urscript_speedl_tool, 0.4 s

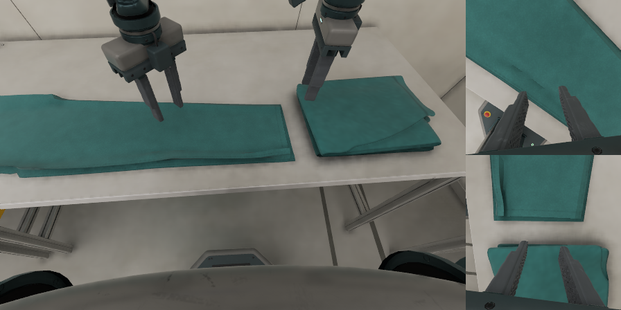R 189 342 417, 0 100 -1, 8 1 100, 48. L -149 344 348, -2 100 0, 65 1 76, 48. Base. Head -3 57. Camera 493, 0 84 54, 100 0 0

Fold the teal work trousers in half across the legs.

speedl(in_tool([0.026, 0.022, 0.026, 0.06, 0.00, 0.57]), a=5) # right
rq_move(159) # right
speedl(in_tool([-0.094, 0.067, 0.023, 0.02, 0.03, 0.32]), a=5) # left
rq_move(160) # left
set_base([0.000, 0.000, 0.000])
set_head([0.00, 0.00])
